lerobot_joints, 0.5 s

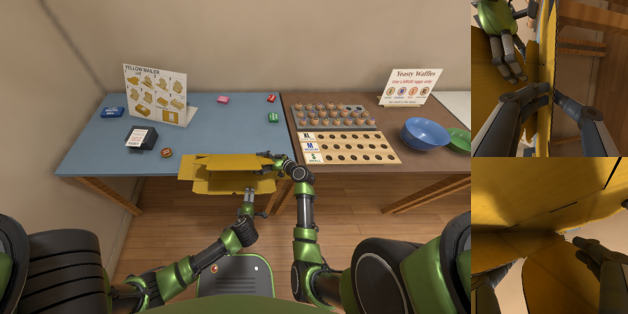R joints 8 -4 104 48 -48 -150, 562 -98 875, 29 88 -36, -92 36 14, 83, tips 0 -54 143, 12 43 147, -12 48 146. L joints -59 -13 108 -30 -71 53, 434 -68 826, 96 -17 -21, -21 4 -98, 0, tips 0 8 144, 12 -6 145, -12 -6 146. Torso joints 580. Base. Camera 103 -1 1575, 57 0 -82, 0 -100 0
{"right_j1.pos": 7.9, "right_j2.pos": -4.1, "right_j3.pos": 104.0, "right_j4.pos": 48.4, "right_j5.pos": -47.7, "right_j6.pos": -150.2, "right_grip.pos": 66, "right_thumb_x.pos": 0.0, "right_thumb_y.pos": -54.2, "right_thumb_z.pos": 142.7, "right_index_x.pos": 11.5, "right_index_y.pos": 43.4, "right_index_z.pos": 146.6, "right_middle_x.pos": -11.5, "right_middle_y.pos": 48.0, "right_middle_z.pos": 145.8, "left_j1.pos": -59.1, "left_j2.pos": -13.1, "left_j3.pos": 108.4, "left_j4.pos": -29.7, "left_j5.pos": -70.9, "left_j6.pos": 52.9, "left_grip.pos": 0, "left_thumb_x.pos": 0.0, "left_thumb_y.pos": 7.8, "left_thumb_z.pos": 144.4, "left_index_x.pos": 11.5, "left_index_y.pos": -6.2, "left_index_z.pos": 145.2, "left_middle_x.pos": -11.5, "left_middle_y.pos": -5.9, "left_middle_z.pos": 145.6, "t1.pos": 579.6, "forward.pos": 0.0, "left.pos": 0.0, "turn_left.pos": 0.0}

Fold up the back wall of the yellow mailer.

{"right_j1.pos": 8.0, "right_j2.pos": 1.0, "right_j3.pos": 101.9, "right_j4.pos": 45.9, "right_j5.pos": -52.9, "right_j6.pos": -148.8, "right_grip.pos": 66, "right_thumb_x.pos": 0.0, "right_thumb_y.pos": -54.0, "right_thumb_z.pos": 144.8, "right_index_x.pos": 11.5, "right_index_y.pos": 46.2, "right_index_z.pos": 146.2, "right_middle_x.pos": -11.5, "right_middle_y.pos": 46.0, "right_middle_z.pos": 146.4, "left_j1.pos": -58.8, "left_j2.pos": -12.9, "left_j3.pos": 108.3, "left_j4.pos": -29.4, "left_j5.pos": -70.9, "left_j6.pos": 52.5, "left_grip.pos": 0, "left_thumb_x.pos": 0.0, "left_thumb_y.pos": -17.3, "left_thumb_z.pos": 129.8, "left_index_x.pos": 11.5, "left_index_y.pos": 16.6, "left_index_z.pos": 132.2, "left_middle_x.pos": -11.5, "left_middle_y.pos": 14.9, "left_middle_z.pos": 133.8, "t1.pos": 579.4, "forward.pos": -0.2, "left.pos": -0.2, "turn_left.pos": 0.0}
